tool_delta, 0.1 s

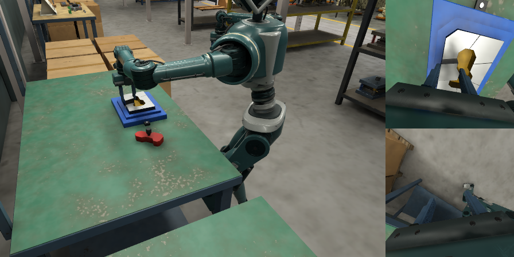R 169 494 1644, 1 100 1, 97 0 -26, 70. L -292 559 1138, 1 100 -2, 90 0 43, 43. Base. Camera 632, 1 54 84, 100 -1 0

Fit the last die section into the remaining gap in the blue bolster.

R500500500 L500500504499499500490 B500500500
